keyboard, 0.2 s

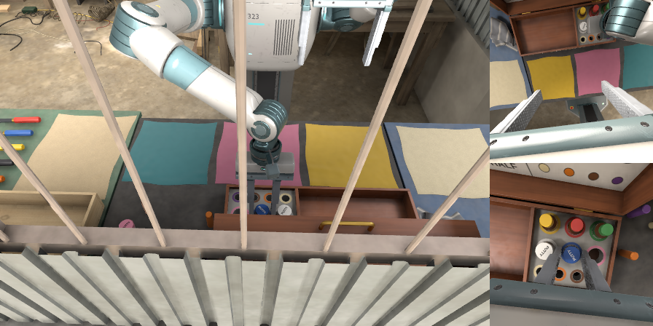R 39 727 450, -1 98 -21, -100 0 4, 43. L 186 409 629, 0 100 0, -100 0 3, 128. Base. Camera 784, -1 77 64, 100 1 0

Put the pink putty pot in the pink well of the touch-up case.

R> a1 r11
